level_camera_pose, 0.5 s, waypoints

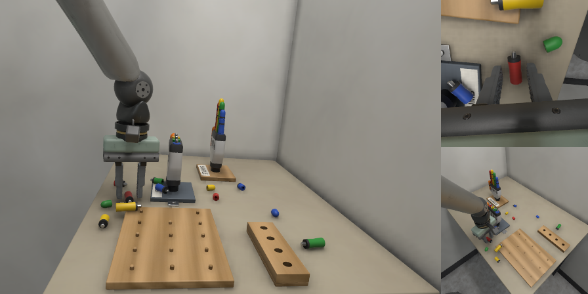R -173 260 683, 0 100 -1, -94 0 -35, 31. Base. Camera 281, 2 20 98, 100 -10 0
R457565421500600499406500465031 B500500500

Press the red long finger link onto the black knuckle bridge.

R457567421500600499406500465000
